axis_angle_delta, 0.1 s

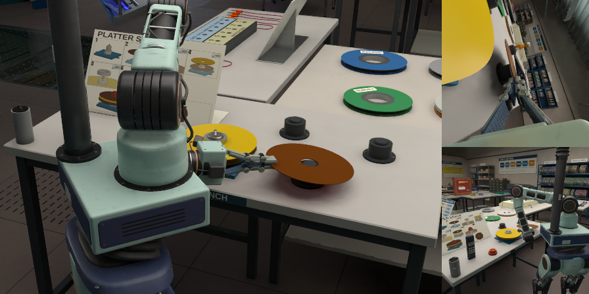R 394 184 68, 97 -20 -11, 11 -2 99, 1. Base. Camera -286 -936 768, 39 80 -45, 90 -44 1

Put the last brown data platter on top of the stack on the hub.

position: -0.7 1.0 2.3; rotation: 0.07 -0.32 0.94 1.6; gripper: 0.1
base: 0.0 0.0 0.0
